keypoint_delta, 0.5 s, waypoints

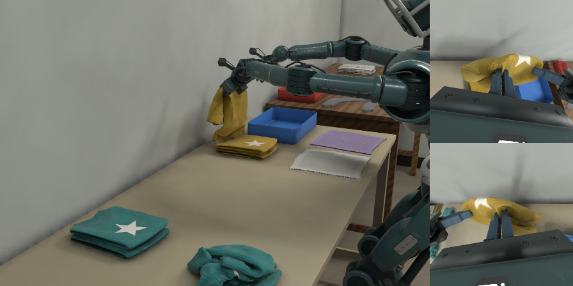R 102 429 2115, -78 58 -22, 2 37 93, 5. L 47 431 2002, -33 58 74, 71 -37 60, 4. Base. Camera 676, 0 30 95, 100 0 0

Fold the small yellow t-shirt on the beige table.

R526525486523526498526524488 L528525489517526484526525487 B500500500
